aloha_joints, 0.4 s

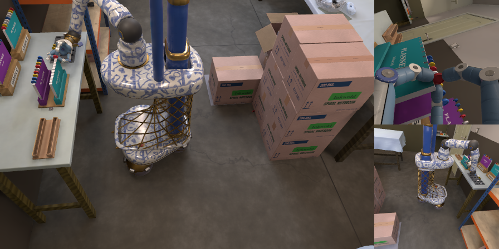R joints 57 69 22 103 54 90 -116, 442 -18 916, 20 96 20, 66 -28 70, 17, tips 0 -13 133, 14 9 132, -17 10 132. Torso joints 513. Base. Camera -14 1177 1915, -12 -58 -80, -99 13 6
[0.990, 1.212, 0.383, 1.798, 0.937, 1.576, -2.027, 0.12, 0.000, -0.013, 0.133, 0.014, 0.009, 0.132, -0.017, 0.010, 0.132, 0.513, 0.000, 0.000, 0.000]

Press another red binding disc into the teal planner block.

[0.988, 1.221, 0.381, 1.792, 0.935, 1.575, -2.029, 0.01, 0.000, -0.012, 0.132, 0.011, 0.008, 0.130, -0.013, 0.007, 0.130, 0.513, 0.000, 0.000, 0.000]
